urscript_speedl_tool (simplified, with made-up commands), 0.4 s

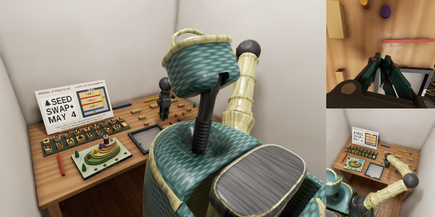R 38 664 1080, 0 100 -1, 36 -1 -93, 12. Base. Camera 740, 2 49 87, 100 -5 0

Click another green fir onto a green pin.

speedl(in_tool([-0.199, 0.122, -0.041, 0.01, 0.00, -0.05]), a=5)
rq_move(255)
set_base([0.000, 0.000, 0.000])
